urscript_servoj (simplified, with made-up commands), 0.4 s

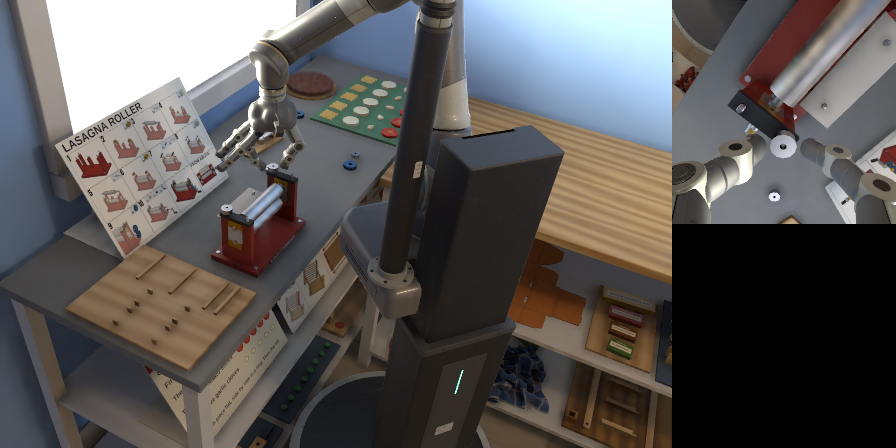R joints 11 16 51 121 -33 60 -45, 416 239 1032, 0 -2 -100, 20 98 -2, 31, tips 0 -28 176, 30 125 157, 0 26 178, -30 125 157. Torso joints 778. Base. Camera -822 657 1870, 71 -35 -62, -38 -92 8
servoj([0.2007, 0.2768, 0.8932, 2.1036, -0.5751, 1.0485, -0.7872])
rq_move(203)
set_thumb([0.000, -0.028, 0.176])
set_index([0.030, 0.125, 0.157])
set_middle([0.000, 0.026, 0.178])
set_ring([-0.030, 0.125, 0.157])
set_torso([0.778])
set_base([0.000, 0.000, 0.0000])

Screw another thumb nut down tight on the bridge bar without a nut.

servoj([0.3511, 0.3256, 1.0825, 2.1195, -0.6860, 1.0582, -1.5598])
set_thumb([0.000, -0.029, 0.176])
set_ring([-0.030, 0.124, 0.157])
set_base([0.000, 0.000, -0.0002])
